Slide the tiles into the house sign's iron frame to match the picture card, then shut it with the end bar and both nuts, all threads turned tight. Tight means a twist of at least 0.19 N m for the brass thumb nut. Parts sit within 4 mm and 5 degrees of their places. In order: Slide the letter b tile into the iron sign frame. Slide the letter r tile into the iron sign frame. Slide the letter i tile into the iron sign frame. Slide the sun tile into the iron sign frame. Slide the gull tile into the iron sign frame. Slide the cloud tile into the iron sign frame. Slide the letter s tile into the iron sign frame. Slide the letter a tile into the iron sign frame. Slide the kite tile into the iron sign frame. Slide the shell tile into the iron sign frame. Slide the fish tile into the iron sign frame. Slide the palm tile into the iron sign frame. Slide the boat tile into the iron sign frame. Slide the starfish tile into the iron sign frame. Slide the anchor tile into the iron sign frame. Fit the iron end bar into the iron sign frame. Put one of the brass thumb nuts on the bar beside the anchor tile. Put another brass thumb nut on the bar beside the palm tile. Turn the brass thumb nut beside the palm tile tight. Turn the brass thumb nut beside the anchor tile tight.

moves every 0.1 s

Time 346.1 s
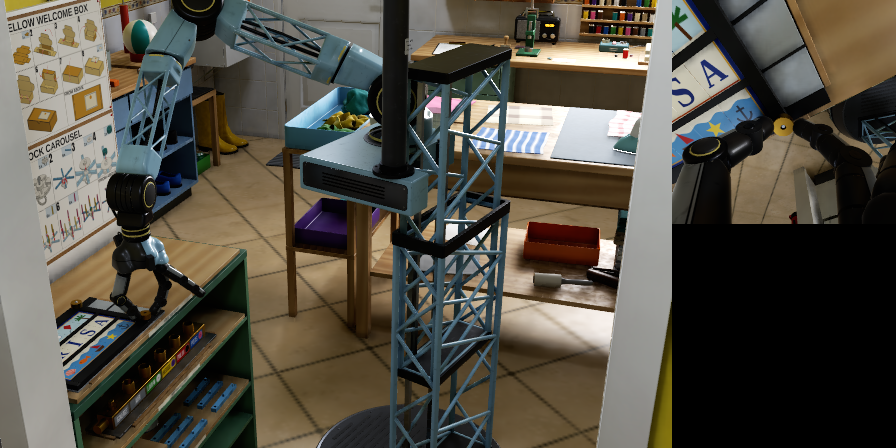C523 R389732667500600500583500556021t500476676i530625657m500520679r470625657e418580742

R500500499500542501500t500504498i500497503m500494497r500497503e504489486
R500500500500545501500t500506498i500493506m500492497r500493506
R500500500500545500500i500493506
R500499500500546500500i500492506r500492506
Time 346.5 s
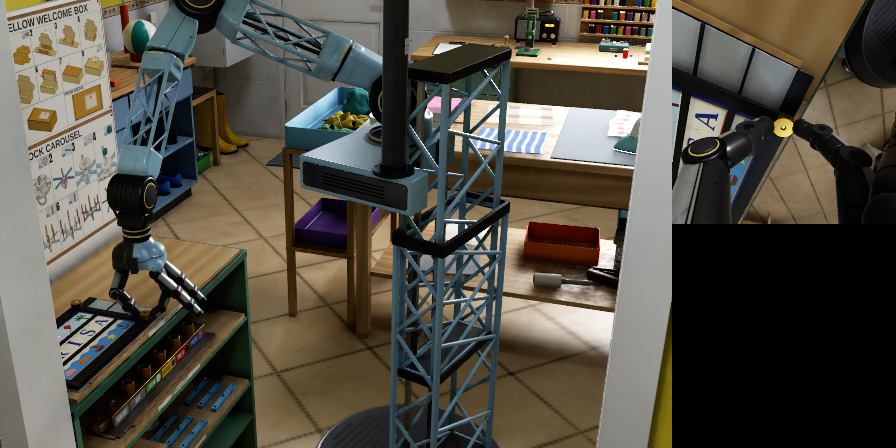C523 R389733667500600500600500495020t500477675i530620661m500520678r470619662e420575735

R500499500500546500500t500504499i500492506r500492506
R500499500500547500500i500492506r500492506
R500499500500548500500i500492505r500492505
R500500500500549500500i500493505r500493505
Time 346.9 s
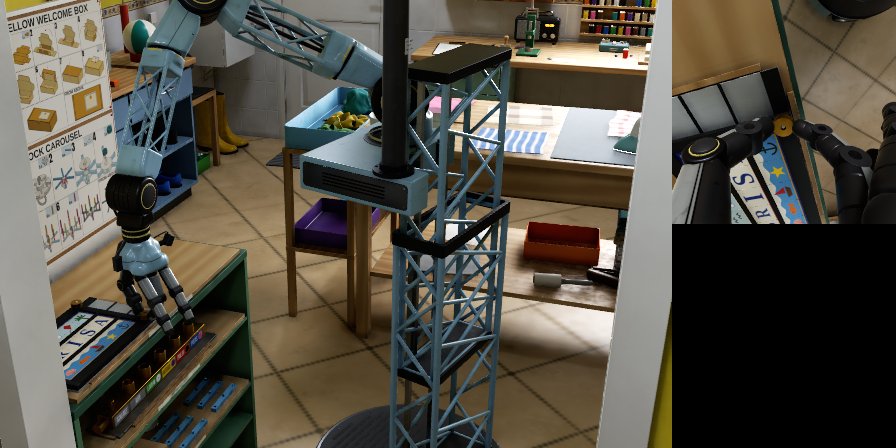C523 R389733666500600500573500432020t500477676i530611668m500520678r470611668e423570726

R500499500500549500500
R500499500500550500500i500494503r500495503
R499499500500551501500i500498501r500499501
R499499500500552501500
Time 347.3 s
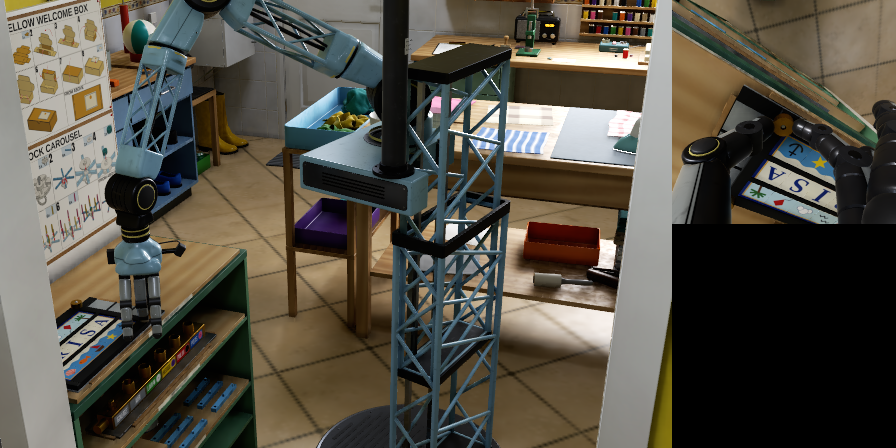C523 R389733666500600500507500400020t500477676i530604672m500519678r470605672e427565715

R500500501500554500500i500497501r500500499
R500499501500556500500i500497501r500503498
R500499501500558500500
R500499501500558500500i500498501r500499501
